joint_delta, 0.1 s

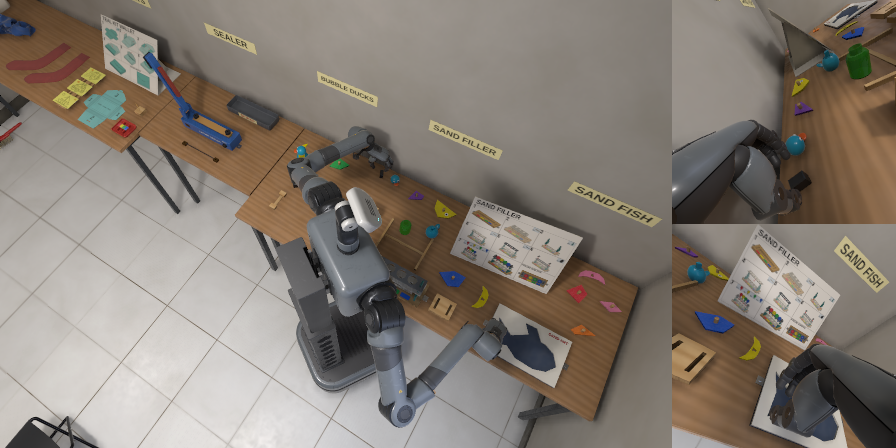R joints -24 52 2 126 52 -56 -3, 434 -357 151, -1 0 -100, 92 39 -1, 22, tips 17 27 123, 25 66 125, 6 66 125, -13 40 67. L joints -10 58 4 86 90 -57 -55, 448 521 77, 0 -2 -100, -82 58 -1, 42, tips 17 -18 123, 26 -76 125, 6 -76 125, -13 -40 67. Torso joints 757. Base. Camera -159 -508 1798, 15 44 -89, 91 -41 -5

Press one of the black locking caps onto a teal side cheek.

R500500500500500500500500t500500500i500500500m500500500r500500500 L507493492489495506493500t500500500i500500500m500500500r500500500 B500500500
